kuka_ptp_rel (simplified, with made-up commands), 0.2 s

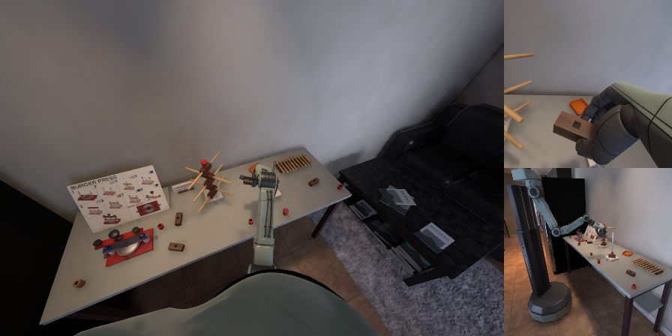R joints -18 16 103 7 -73 14, 656 250 256, 7 30 -95, 98 16 12, 27, tips 19 32 148, 31 77 150, 8 78 149, -14 52 67. Torso joints 766. Base. Head 23 46. Camera 104 32 968, 64 27 -72, 39 -92 0

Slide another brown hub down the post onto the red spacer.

PTP_REL {A1 2.81, A2 4.87, A3 -1.47, A4 0.03, A5 -2.68, A6 -0.03}
GRIP(11.8)
